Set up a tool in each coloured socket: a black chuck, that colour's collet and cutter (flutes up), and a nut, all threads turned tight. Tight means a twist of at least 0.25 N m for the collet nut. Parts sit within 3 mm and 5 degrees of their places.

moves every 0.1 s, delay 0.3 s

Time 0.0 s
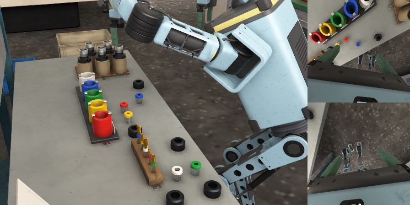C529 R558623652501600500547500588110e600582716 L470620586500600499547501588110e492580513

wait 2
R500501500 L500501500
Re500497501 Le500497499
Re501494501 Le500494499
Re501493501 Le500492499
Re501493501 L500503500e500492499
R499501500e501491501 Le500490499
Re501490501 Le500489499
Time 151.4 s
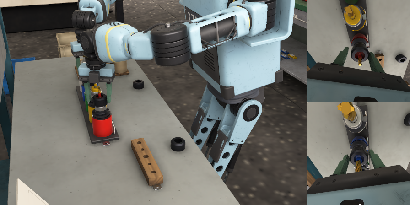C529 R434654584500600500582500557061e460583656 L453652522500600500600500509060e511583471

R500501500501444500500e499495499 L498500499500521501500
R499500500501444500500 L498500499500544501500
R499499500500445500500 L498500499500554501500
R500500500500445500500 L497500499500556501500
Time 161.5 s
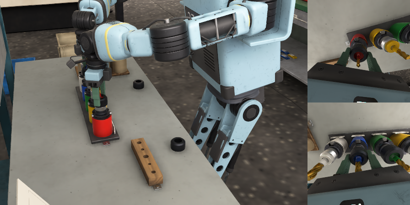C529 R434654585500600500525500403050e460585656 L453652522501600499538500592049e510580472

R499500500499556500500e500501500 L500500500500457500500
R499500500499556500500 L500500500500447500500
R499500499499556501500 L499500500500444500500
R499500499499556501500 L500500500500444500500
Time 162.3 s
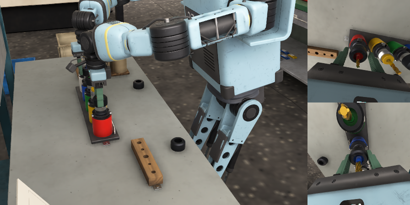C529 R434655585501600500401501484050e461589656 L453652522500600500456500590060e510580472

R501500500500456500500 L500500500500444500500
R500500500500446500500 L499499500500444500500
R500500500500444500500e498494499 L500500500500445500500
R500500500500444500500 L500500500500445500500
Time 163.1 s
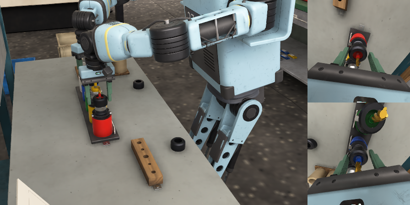C529 R434655584500600500449500414061e460586656 L453652522500600500414500448060e510581472

R500500500500444500500e499494500 L500500500500445500500
R499500500500444500500 L500500500500445500500
R500499500500444500500 L500499500500445500500
R501500500500444500500 L500501500500444500500
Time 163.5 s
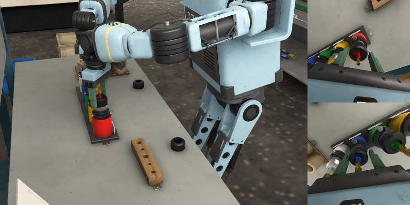C529 R434655584500600500529500404061e460585656 L453652522500600500480500402060e510581472

R500500500500444500500 L500500500500444500500
R500500500501445500500 L500500500500445500500
R500500500501445500500 L500500500500445500500
R500500500500444500500e499495499 L500500500500445499500
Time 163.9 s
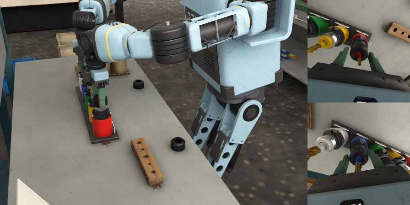C529 R434655584500600500591500458061e460584656 L453652522500600500559500419060e511582471

R500500500500444500500 L500500500500445499500
R500500500500444500500 L500500500500444500500e500499500
R500500500500444500500 L500500500500448500480
R500499500500444500500 L500499500500468500500
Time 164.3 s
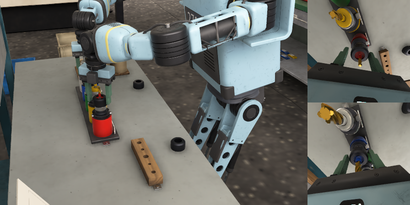C529 R434655585500600500592500539061e460582656 L453652522500600500599500489060e511583472

R500500500501444500500 L500500500500492500500
R499500499501445500500 L498500499500521500500
R499500499500445500500 L498500499500543500500
R500501500500444500500e500495499 L498500499500553501500
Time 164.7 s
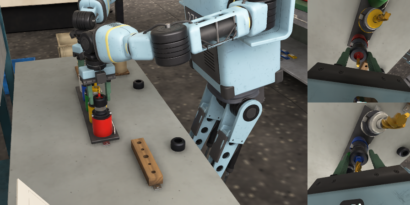C529 R434654585500600500533500594061e460582656 L453652522500600500589500546049e511583471

R500501500501444500500 L498500499500555501500
R499500500501444500500 L498500499500556501500
R500501500501448500480 L498500499500556501500
R500500500500468500500 L498500499499556501500
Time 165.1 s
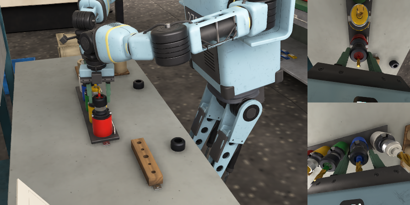C529 R434655585500600500453500588061e459580655 L453652522500600500599500487049e511583471

R499500500500492500500 L498500499499556501500
R499500500500521500500 L497500499500556501500
R499500500500543500500 L497500499500555501500e498495500
R500500500499553500500 L497500499500555501500
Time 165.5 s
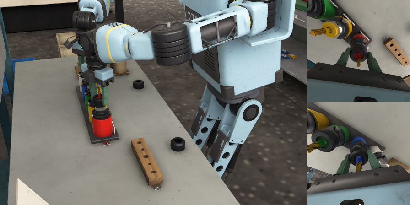C529 R434655585500600500412500547050e459580655 L453652522501600500559500419049e511582472

R500500500499555500500e500500501 L497500499500556501500
R500500499499555500500 L497500499500556502500
R500500499499554500500 L497500499500556502500
R500500499499554500500 L497500500500556502500
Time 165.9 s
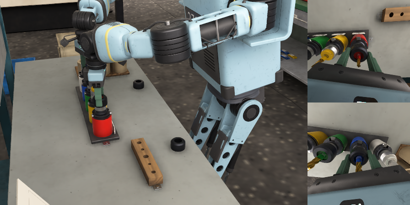C529 R434655585500600500455500590049e459581656 L453652522501600501482501402049e510581472

R500500499499555500500 L497500500500555501500
R500500499499555500500 L497500500500555501500
R499500499499555500500e500500501 L497500500500556502500
R499500499499555501500 L497500500500556502500
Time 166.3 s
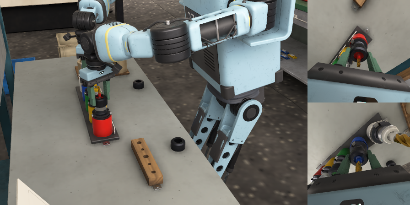C529 R434655585500600501535499594049e459582655 L453652522501600500416501446049e510581472

R499500499499555501500 L497500500500556501500
R499500499499554501500 L497500500500556501500e499496501
R499500499499554501500 L497500500501556501500
R499500499499555501500 L497500500501556501500
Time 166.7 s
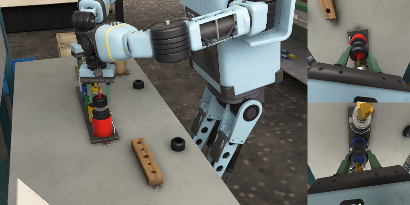C529 R434655585501600501592499539049e459583655 L453652522501600500403501524049e510581472

R499500499499555501500 L497500500501556501500
R499500499499555501500e501500502 L497500500501555501500
R499500499500552501500 L497500500501555501500
R499500499500538501500 L498500500501556501500
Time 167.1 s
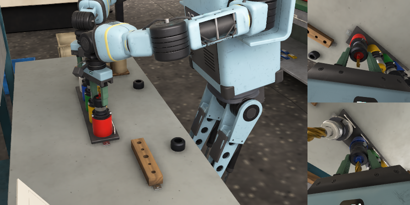C529 R434655585501600501591499459049e460585656 L453652522501600500451501587049e510580472

R499500500500523501500 L498500500501552501500
R501500500500511500500 L498500500501533501500
L498500500501513501500
hold
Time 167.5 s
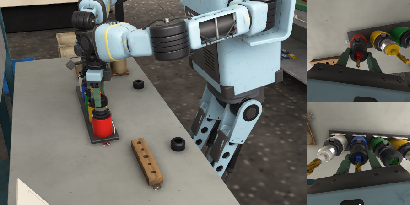C529 R434655584500600500549500413050e460585656 L453653522501600499529501596049e510580472

hold
R500500500500501500523 L498500499501507501500
L498500499501512501500
L498500500501509500500
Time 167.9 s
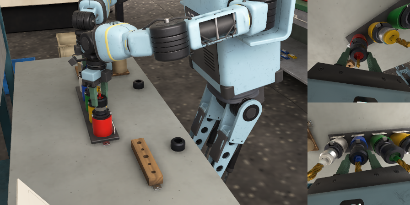C529 R434655585500600500544500410050e460585656 L453653522500600499547500589049e510580472

R500499500
R500494500
R500486500
R500472500
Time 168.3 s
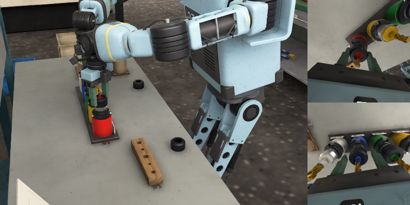C529 R434655584500600500544500410073e460585656 L453653522501600500556500583049e510580472

R500462500
R501461502500498500500
R505468504500496500500
R514484510501494500500
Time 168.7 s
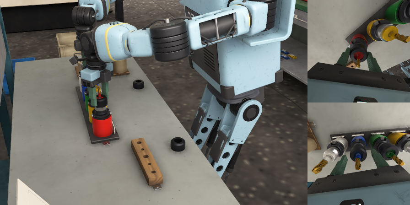C529 R434646584500600500544500410073e460580657 L453653522501600500556500583049e510580472

R523500516501492500500
R530515521500489499500
R534525524500486499500e510507529
R536530525500486500500
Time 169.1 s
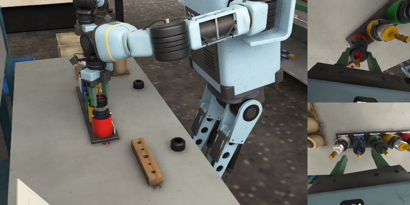C529 R438635587499600500550501413073e461576663 L453653522501600500556500583049e510580472

R535531524500486500500
R534532524500486500500
R534533524501486499500
R534532524501486499500
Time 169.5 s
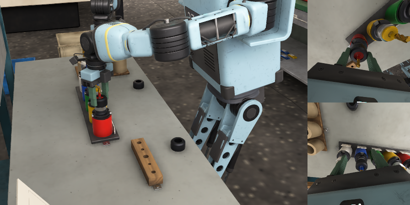C529 R453646598499600500566500425073e466581675 L453653522501600500556500583049e510580472

R534532523500486500500
R533531522500486500500
R530528521500487500500e513508515
R525523518500490500500
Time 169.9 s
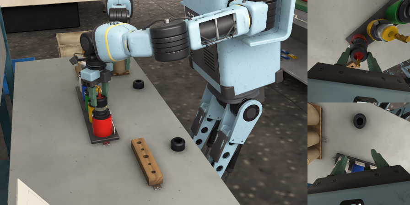C529 R468659608500600500580500440073e472587685 L453653522501600500556500583049e510580472

R519518514500492500500
R513513509500495499500
R508508505500497499500
R504504502
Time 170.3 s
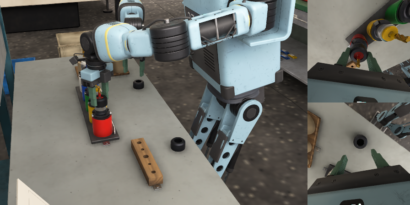C529 R481671617500600500590500455073e477590690 L453653522501600500556500583049e510580472

hold
R499500500
hold
hold
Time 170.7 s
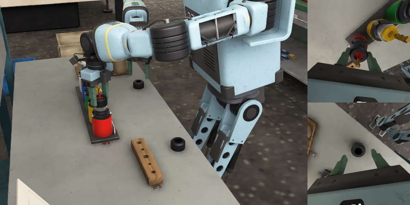C529 R484674619500600500591500459073e479591691 L453653522501600500556500583049e510580472

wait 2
R499502500500497500500 L498500499500500501511
R499505500500493501500 L498500499500497501500
R499509500500488500500 L499500500501478500500e500497500
R499512500501484500500 L500500500501456500500
R499516500501486500500 L500499500500446500500
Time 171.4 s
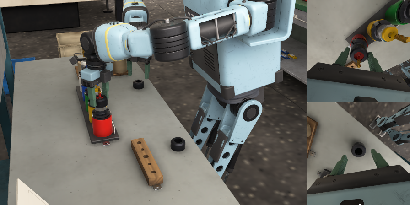C529 R484674619500600500593500464073e478592691 L453652522500600499554501584060e510580472

R500519500500490500500 L500500500500445499500
R500518500500495500500 L500500501500445499500
R500516500500498500500 L500500500500448500500
R500510500 L500500500500467500500
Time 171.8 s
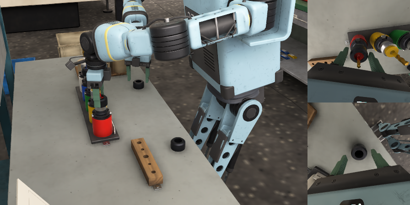C529 R483681619500600500598500483073e477594689 L453652522500600500485500599060e510580472

L500500500500488500500
L500500500
R500500500500500500468 L500500500500500500480
hold
